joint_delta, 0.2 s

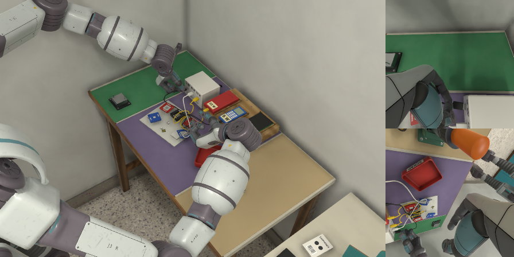R joints 46 28 -30 88 -82 89 -21, 677 -27 213, 21 97 -6, -65 10 -75, 12, tips 21 35 153, 23 81 155, 9 54 93. L joints 92 39 -112 78 -108 61 -11, 807 285 44, 46 -37 -81, 30 -79 54, 0, tips 25 -48 133, 28 -64 135, 9 -56 78. Torso joints 551. Base. Camera 87 -815 1234, 40 55 -74, 82 -58 1

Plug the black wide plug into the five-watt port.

R500500500499500500500501t500500500i500500500m500500500 L494506513499517497526501t502482488i504517488m500501500 B500500500
